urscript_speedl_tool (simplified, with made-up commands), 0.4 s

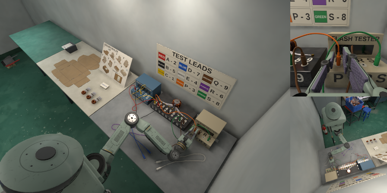R 306 1036 531, 69 1 73, 73 0 -69, 22. Base. Camera 1122, -3 77 64, 100 4 0

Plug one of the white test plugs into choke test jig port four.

speedl(in_tool([0.010, 0.001, -0.048, 0.00, 0.00, 0.00]), a=5)
rq_move(209)
set_base([0.000, 0.000, 0.000])
